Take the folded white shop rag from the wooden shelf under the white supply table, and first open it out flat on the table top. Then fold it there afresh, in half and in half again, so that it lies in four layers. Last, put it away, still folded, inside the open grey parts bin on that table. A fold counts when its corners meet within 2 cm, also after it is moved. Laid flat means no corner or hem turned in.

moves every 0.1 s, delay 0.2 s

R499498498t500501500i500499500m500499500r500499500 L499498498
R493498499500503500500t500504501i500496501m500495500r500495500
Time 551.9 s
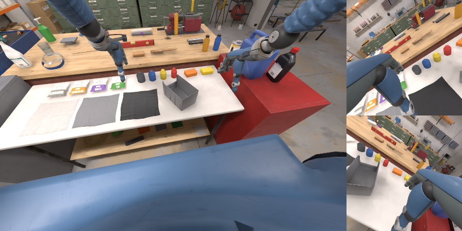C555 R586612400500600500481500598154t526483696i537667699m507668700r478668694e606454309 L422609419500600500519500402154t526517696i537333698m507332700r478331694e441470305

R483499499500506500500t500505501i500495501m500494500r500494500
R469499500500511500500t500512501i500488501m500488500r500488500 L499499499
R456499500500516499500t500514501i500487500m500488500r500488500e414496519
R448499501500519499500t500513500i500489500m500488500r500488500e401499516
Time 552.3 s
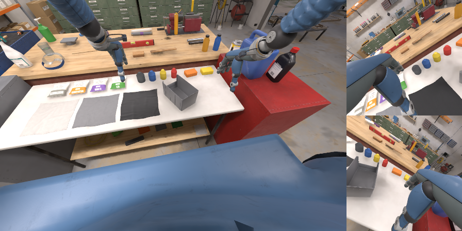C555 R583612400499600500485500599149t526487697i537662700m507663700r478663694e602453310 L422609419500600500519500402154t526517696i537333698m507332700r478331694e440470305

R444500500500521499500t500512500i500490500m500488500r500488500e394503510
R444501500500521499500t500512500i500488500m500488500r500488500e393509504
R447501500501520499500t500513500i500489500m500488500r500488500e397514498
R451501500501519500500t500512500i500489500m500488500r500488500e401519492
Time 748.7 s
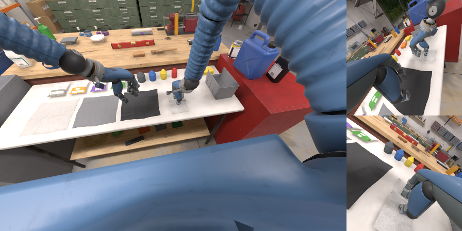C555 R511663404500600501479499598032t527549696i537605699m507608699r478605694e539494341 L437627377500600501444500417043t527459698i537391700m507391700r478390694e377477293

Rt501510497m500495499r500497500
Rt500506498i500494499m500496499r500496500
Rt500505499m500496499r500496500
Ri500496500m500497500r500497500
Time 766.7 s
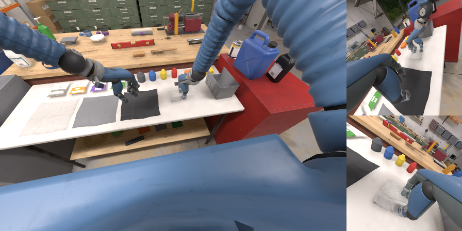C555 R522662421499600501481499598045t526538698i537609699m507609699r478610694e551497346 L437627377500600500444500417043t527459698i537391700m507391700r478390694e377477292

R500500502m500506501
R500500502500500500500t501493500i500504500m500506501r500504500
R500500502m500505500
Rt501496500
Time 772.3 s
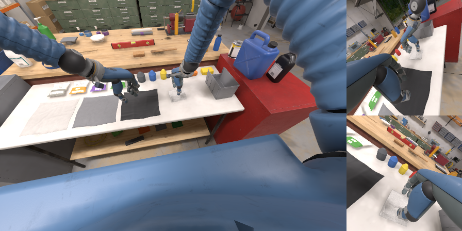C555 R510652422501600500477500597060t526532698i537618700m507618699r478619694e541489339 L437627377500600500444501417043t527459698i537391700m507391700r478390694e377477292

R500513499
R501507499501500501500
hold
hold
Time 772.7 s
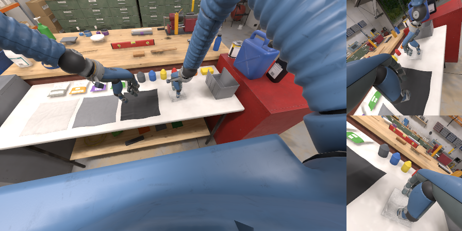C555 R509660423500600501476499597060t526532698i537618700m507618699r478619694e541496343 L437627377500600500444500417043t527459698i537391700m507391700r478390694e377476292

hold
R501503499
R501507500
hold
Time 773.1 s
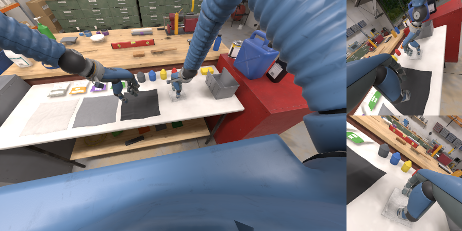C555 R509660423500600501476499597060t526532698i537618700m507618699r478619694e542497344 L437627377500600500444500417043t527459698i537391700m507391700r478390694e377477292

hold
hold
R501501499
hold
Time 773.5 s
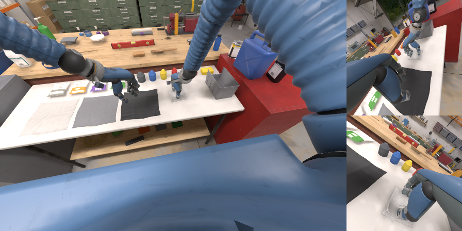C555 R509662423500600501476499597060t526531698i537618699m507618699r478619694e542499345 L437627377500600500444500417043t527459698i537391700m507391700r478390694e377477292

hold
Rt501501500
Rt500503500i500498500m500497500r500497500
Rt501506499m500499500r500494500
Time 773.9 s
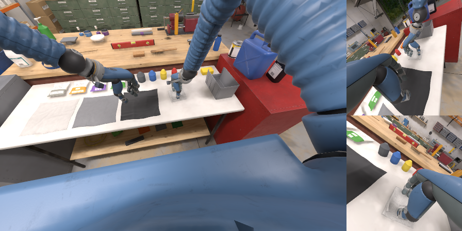C555 R509662423500600501476499597060t526531698i537618699m507618699r478619694e542499345 L437627377500600500444500417043t527459698i537391700m507391700r478390694e377477292

Rt501511498i500495499m500497499
Rt501514498i500493499m500497499r500496500
Rt501513498i500493499m500496499
Rt501512498i500493499m500496499r500498500
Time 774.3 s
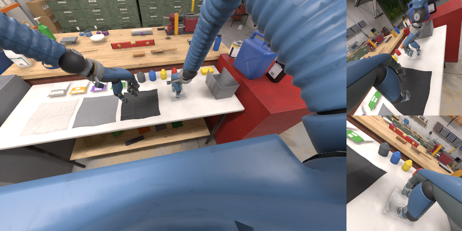C555 R509662423500600501476499597050t527538697i537614699m507616699r478613694e542499345 L437627377500600500444500417043t527459698i537391700m507391700r478390694e377477292

Rt501511498i500493499m500495500r500497500
Rt500507499m500495500r500496500
Rt500503500i500496500r500495500
Rt500502500i500497500m500496500r500495500
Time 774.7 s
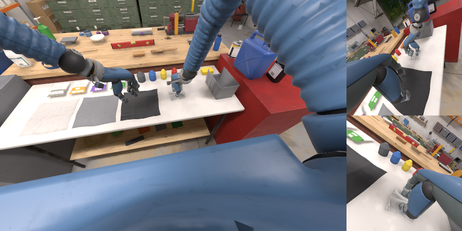C555 R509663423500600501476499597029t528553694i537605698m507610698r478610694e542499345 L437627377500600500444500417043t527459698i537391700m507391700r478390694e377477292

Rt499500500r500496500
Rt500503500i500497500m500497500r500497500
Ri500497500m500497500r500497500
Rt500508498i500494499m500496499
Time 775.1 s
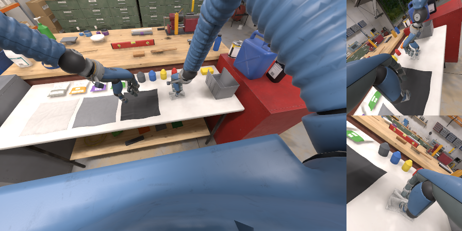C555 R509662423500600501476499597023t528555695i537602698m507606698r478605694e542499345 L437627377500600500444500417043t527459698i537391700m507391700r478390694e377477292

Rm500496499r500497500
Rt500509498i500494499m500495500r500497500
R501499499
Rt501508499i500494499m500496500r500498500
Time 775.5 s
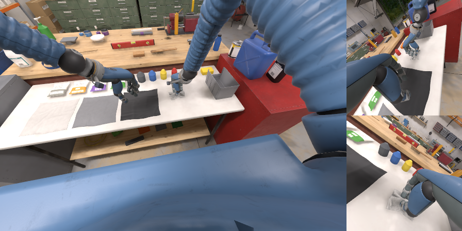C555 R509663423500600501476499597012t528561693i537597697m507601697r478601694e542499345 L437627377500600500444500417043t527459698i537391700m507391700r478390694e377476292

Rt501508498i500494499m500496499r500497500
Rt501508498i500493499m500495499r500496500
Rt500508497i499493498m500495499
Rt500509497i499492498r500497500
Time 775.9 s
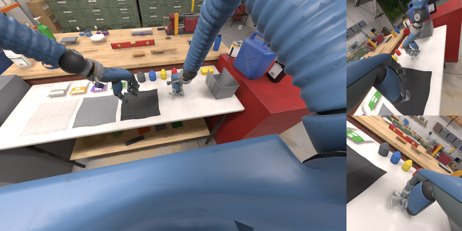C555 R509663423500600501476499597004t528566693i537594697m507597698r478598694e542499345 L437627377500600500444500417043t527459698i537391700m507391700r478390694e377477292

R501500499m500497499
Rt501510497i500492498m500497499r500498500
hold
Ri500491498m500497500r500498500
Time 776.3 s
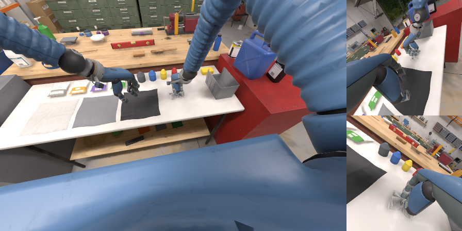C555 R509662423500600501476499597002t528566694i536593698m507594697r478595694e542499345 L437627377500600500444500417043t527459698i537391700m507391700r478390694e377477292

hold
Rt501509497
Rm500497499r500498500
Rt500507498i500493498
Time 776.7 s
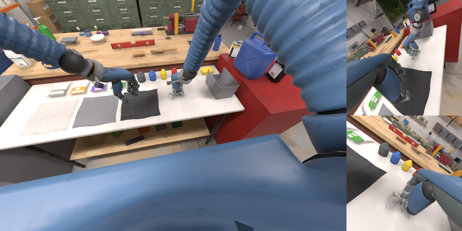C555 R509662423500600501476499597001t528565694i537592698m507593698r478593694e542499345 L437627377500600500444500417043t527459698i537391700m507391699r478390694e377477292

Rt500509497i500492497
Rt501512496i500491497m500496499
Rt501513496i500490497
hold
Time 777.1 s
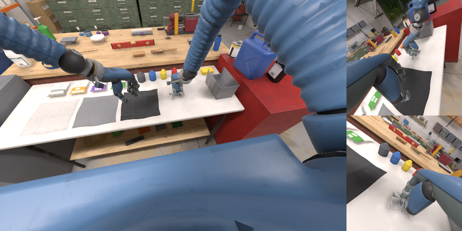C555 R509662423500600501476499597001t528565694i537592698m507593698r478591694e542499345 L437627377500600500444500417043t527459698i537391700m507391700r478390694e377477292

Rt501514496r500499500
Ri499489496m501496498
R501499498t501514495i499488496r500498500
R501497498t501514495m500495499
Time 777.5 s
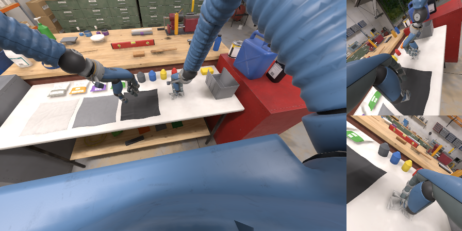C555 R509662423500600501476499597000t528566695i537592699m507592698r478590694e542499345 L437627377500600500444500417043t527459698i537391700m507391700r478390694e377477292

R502494499
R502489499
R502484499t501515495i500487496r500499500
R502477498m501496498
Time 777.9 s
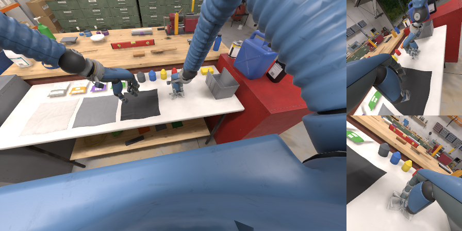C555 R510661423500600501476499597000t528566695i537592699m507591699r478589694e542498345 L437627377500600500444500417043t527459698i537391700m507391700r478390694e377477292

R502472498m501495498
R502467499t501516494i499486495r500499500
R503466499
R503469499
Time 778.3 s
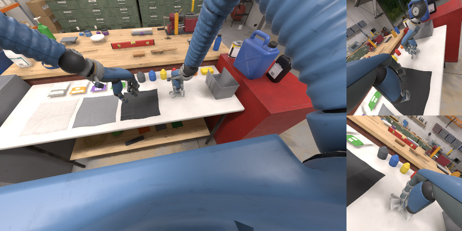C555 R510654423500600502476498597000t528566695i537592699m507590698r478588694e543493342 L437627377500600500444500417043t527459698i537391700m507391700r478390694e377476292

R503475499
R503485498
R502492499
hold
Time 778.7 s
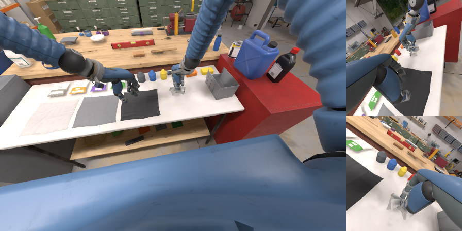C555 R510645423500600501476498597000t528566695i537592699m507590698r478587694e543485338 L437627377500600500444500417043t527459698i537391700m507391700r478390694e377476292

hold
hold
hold
hold
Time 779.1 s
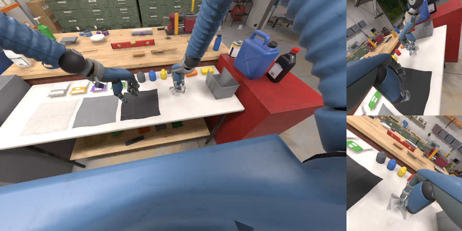C555 R511644423500600501476499597000t528566695i537592699m507590698r478587694e543484338 L437627377500600500444500417043t527459698i537391700m507391700r478390694e377477292

hold
hold
hold
hold
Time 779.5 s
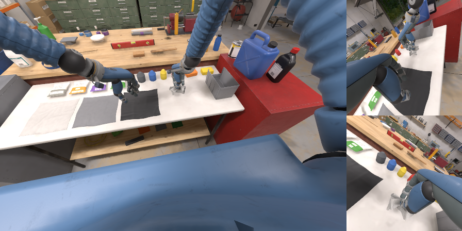C555 R511644423500600501476499597000t528566695i537592699m507590698r478587694e543484338 L437627377500600500444500417043t527459698i537391700m507391700r478390694e377477292

R506491500
R512482501
R521469502
R527460503
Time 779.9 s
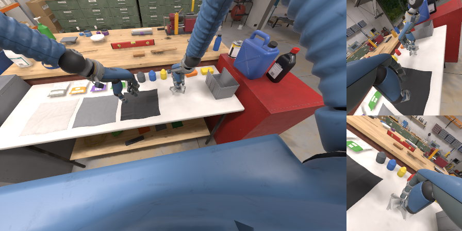C555 R511644422500600501476499597000t528566695i537592699m507590698r478587694e544484337 L437627377500600500444500417043t527459698i537391700m507391700r478390694e377477292

R532455504
R534453505
R537456506
R541460507
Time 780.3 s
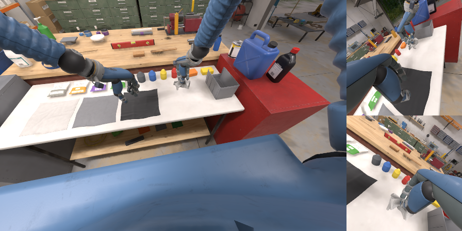C555 R520631424500600502476498597000t528566695i537592699m507590698r478587694e551475334 L437627377500600500444500417043t527459698i537391700m507391700r478390694e377477292

R548466508
R555471509
R560479510499501500500
R563486511
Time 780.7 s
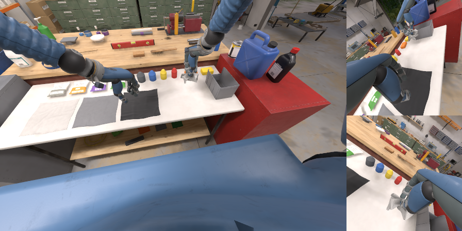C555 R533618427500600501476498597000t528566695i537592699m507590698r478587694e564467329 L437627377500600500444500417043t527459698i537391700m507391700r478390694e377477292

R565492511
R565495511500501500500
R565496511
R565496511500502499500
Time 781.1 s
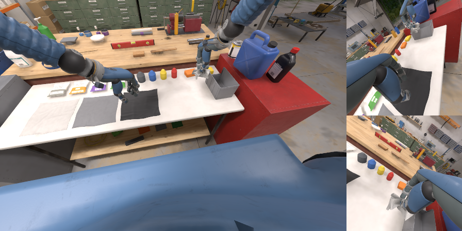C555 R554614430500600500476499597000t528566695i537592699m507590698r478587694e581465328 L437627377500600500444500417043t527459698i537391700m507391700r478390694e377477292

R564497511
R562499511500502499500
R557502510
R552505508
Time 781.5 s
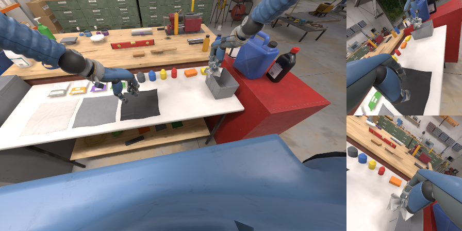C555 R575613435500600500478500598000t528566695i537592699m507590698r478587694e599468327 L437627377500600500444500417043t527459698i537391700m507391700r478390694e376477292

R542506506
R532505504
R518502502
R508499500
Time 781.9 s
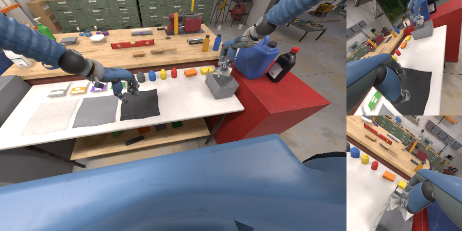C555 R592616438499600500478500598000t528566695i537592699m507590698r478587694e612474326 L437627377500600500444500417043t527459698i537391700m507391700r478390694e376477292

hold
hold
hold
R500498499
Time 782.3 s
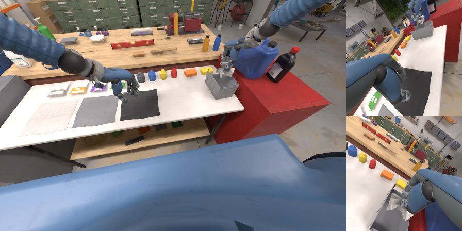C555 R595616438500600500479500598000t528566695i537592699m507590698r478587694e616476326 L437627377500600500444500417043t527459698i537391700m507391700r478390694e376477292

hold
hold
R498497499
hold
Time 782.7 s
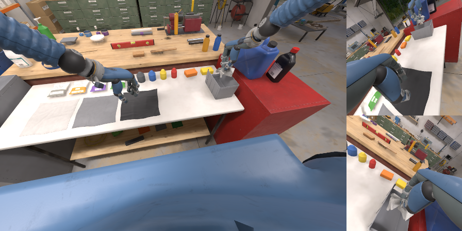C555 R595616438500600500479500598000t528566695i537592699m507590698r478587694e616475326 L437627377500600500444500417043t527459698i537391700m507391700r478390694e376477292

hold
hold
hold
hold
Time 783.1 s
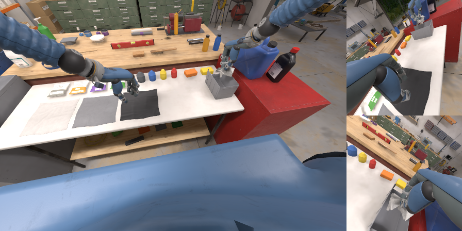C555 R595616439500600500479500598000t528566695i537592699m507590698r478587694e615475326 L437627377500600500444500417043t527459698i537391700m507391700r478390694e376477292

hold
hold
R500504498
R501512499501500500500
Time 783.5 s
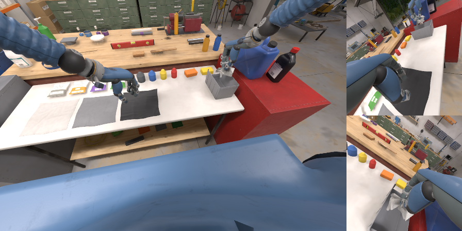C555 R595616439500600500479500598000t528566695i537592699m507590698r478587694e615475326 L437627377500600500444500417043t527459698i537391700m507391700r478390694e376477292

R502523499
R503532499
R502540499501500501500
R501544499
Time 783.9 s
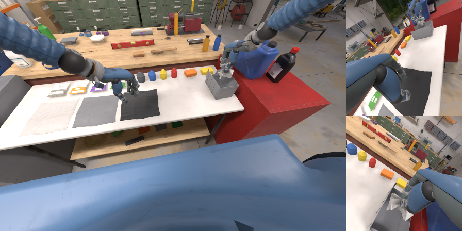C555 R596620439500600501479499598000t528566695i537592699m507590698r478587694e616478328 L437627377500600500444500417043t527459698i537391700m507391700r478390694e376477292

R500546498
R499546498
R499543498
R499539500
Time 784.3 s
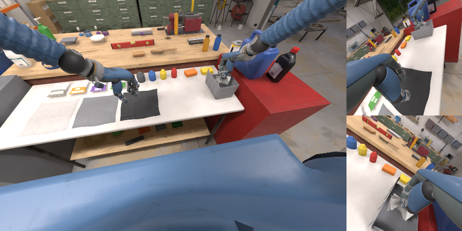C555 R596636439500600501479499598000t528566695i537592699m507590698r478587694e620488333 L437627377500600500444500417043t527459698i537391700m507391700r478390694e376477292

R499531501
R498524504
R497516507
R497512508
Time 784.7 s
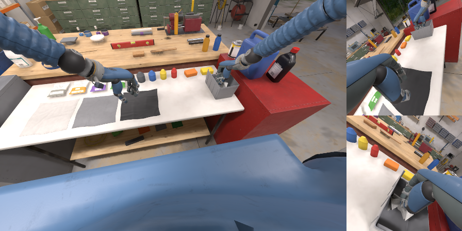C555 R596650439500600501479499598000t528566695i537592699m507590698r478587694e621498337 L437627377500600500444500417043t527459698i537391700m507391700r478390694e376477292

R497510509
R498510506
R499509501
R500508494
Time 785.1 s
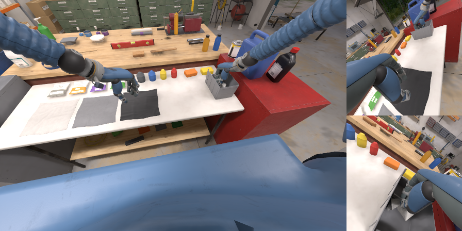C555 R596655443499600501479499598000t528566695i537592699m507590698r478587694e621504340 L437627377500600500444500417043t527459698i537391700m507391700r478390694e376477292

R501507491
R501508489
R500507492
R500505495
